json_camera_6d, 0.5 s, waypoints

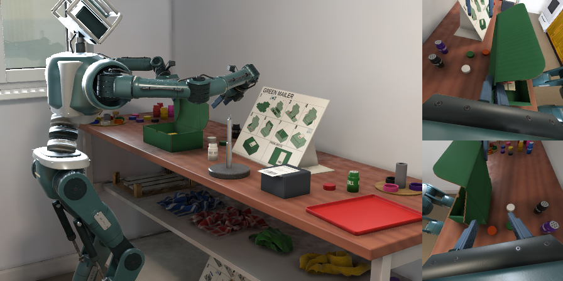R 38 -154 2417, -55 52 66, 66 -22 72, 66. L -160 -190 2592, 41 77 -48, -87 17 -47, 6. Base. Camera 577, 1 -98 -22
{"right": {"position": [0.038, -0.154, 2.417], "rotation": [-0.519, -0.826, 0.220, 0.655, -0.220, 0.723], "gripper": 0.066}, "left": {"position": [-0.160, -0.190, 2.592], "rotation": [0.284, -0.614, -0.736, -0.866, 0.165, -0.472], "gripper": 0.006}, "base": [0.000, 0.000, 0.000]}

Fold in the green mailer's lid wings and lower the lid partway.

{"right": {"position": [0.022, -0.153, 2.415], "rotation": [-0.532, -0.821, 0.209, 0.647, -0.235, 0.726], "gripper": 0.066}, "left": {"position": [-0.160, -0.190, 2.592], "rotation": [0.281, -0.614, -0.738, -0.868, 0.166, -0.469], "gripper": 0.005}, "base": [0.000, 0.000, 0.000]}
